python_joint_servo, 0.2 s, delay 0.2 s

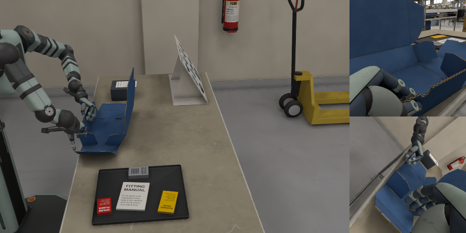R joints 130 33 -16 95 -40 -45 -98, 435 -299 143, 0 8 -100, 3 100 8, 63, tips 13 2 104, 18 77 105, 3 77 105, -11 77 102. L joints 39 52 98 121 2 24 -69, 391 15 60, -8 -73 -68, -98 18 -8, 0, tips 14 -33 104, 18 -42 105, 4 -43 103, -10 -42 101. Torso joints 827. Base. Camera 864 -1530 975, -3 86 -50, 100 2 -1
right.servo_j([2.271, 0.575, -0.283, 1.658, -0.697, -0.786, -1.703])
right.gripper.move(0.063)
right.move_thumb(0.013, 0.002, 0.104)
right.move_index(0.018, 0.077, 0.105)
right.move_middle(0.003, 0.077, 0.105)
right.move_ring(-0.011, 0.077, 0.102)
left.servo_j([0.687, 0.916, 1.704, 2.109, 0.038, 0.425, -1.207])
left.gripper.move(0.000)
left.move_thumb(0.014, -0.033, 0.104)
left.move_index(0.018, -0.042, 0.105)
left.move_middle(0.004, -0.043, 0.103)
left.move_ring(-0.010, -0.042, 0.101)
torso.move(0.827)
base.move(0.000, 0.000, 0.000)

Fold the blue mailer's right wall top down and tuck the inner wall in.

right.servo_j([2.193, 0.642, -0.304, 1.535, -0.716, -0.847, -1.738])
right.gripper.move(0.081)
right.move_thumb(0.012, -0.012, 0.102)
right.move_index(0.017, 0.090, 0.103)
right.move_middle(0.003, 0.092, 0.104)
right.move_ring(-0.011, 0.090, 0.101)
left.servo_j([0.687, 0.904, 1.697, 2.093, 0.048, 0.431, -1.206])
left.move_thumb(0.018, -0.071, 0.079)
left.move_index(0.015, -0.019, 0.092)
left.move_middle(0.004, -0.035, 0.099)
left.move_ring(-0.010, -0.041, 0.100)
